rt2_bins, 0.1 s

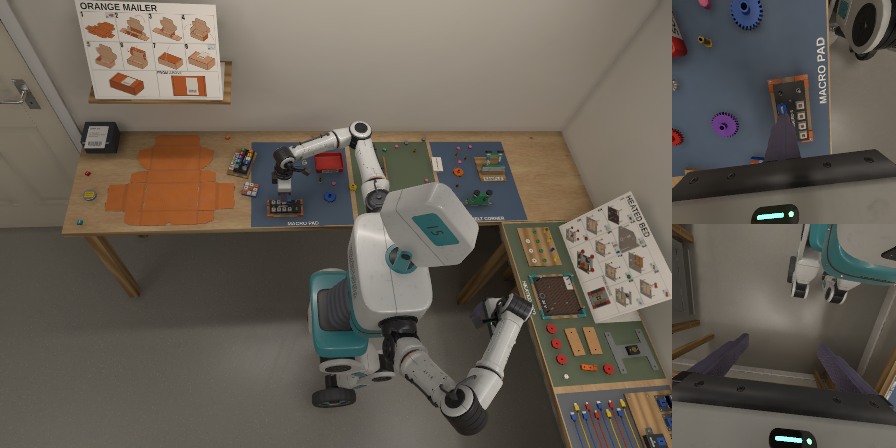R 304 -217 1064, 0 0 -100, 0 100 0, 128. L -263 440 851, 0 0 -100, 0 -100 0, 0. Base. Camera -298 -581 2394, 13 50 -86, 99 -9 10

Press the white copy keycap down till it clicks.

0 128 128 128 128 128 128 0 128 128 126 128 128 128 255 128 128 128
